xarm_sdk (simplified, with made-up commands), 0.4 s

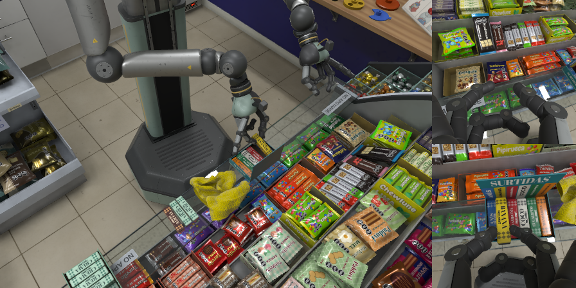R 483 60 66, 56 7 -83, 15 -99 2, 15, tips 0 -18 145, 23 104 128, 0 15 147, -23 -22 97. L 458 326 121, 78 -11 -61, -14 -99 0, 27, tips 0 23 145, 23 -104 128, 0 -21 147, -23 22 98. Base. Camera 935 -373 845, -51 32 -80, 51 86 2
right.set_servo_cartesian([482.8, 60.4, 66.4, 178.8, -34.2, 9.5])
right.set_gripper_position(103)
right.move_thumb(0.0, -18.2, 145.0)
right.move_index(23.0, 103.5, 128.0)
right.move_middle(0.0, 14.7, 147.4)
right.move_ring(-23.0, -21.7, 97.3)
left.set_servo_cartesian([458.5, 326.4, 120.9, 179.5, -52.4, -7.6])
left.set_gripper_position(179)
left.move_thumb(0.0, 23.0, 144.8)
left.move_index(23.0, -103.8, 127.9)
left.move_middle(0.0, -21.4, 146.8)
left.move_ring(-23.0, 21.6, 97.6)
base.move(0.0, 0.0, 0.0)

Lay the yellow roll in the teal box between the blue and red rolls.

right.set_servo_cartesian([488.3, 61.0, 47.8, 177.9, -34.5, 9.9])
right.set_gripper_position(4)
right.move_thumb(0.0, -9.7, 142.4)
right.move_index(23.0, 103.1, 127.6)
right.move_middle(0.0, 0.6, 142.1)
right.move_ring(-23.0, -21.6, 97.2)
left.set_servo_cartesian([458.7, 326.7, 120.7, 179.6, -52.4, -7.6])
left.set_gripper_position(182)
left.move_thumb(0.0, 23.6, 144.8)
left.move_index(23.0, -103.7, 128.0)
left.move_middle(0.0, -21.6, 146.6)
left.move_ring(-23.0, 21.5, 97.9)
base.move(0.1, 0.0, 0.0)
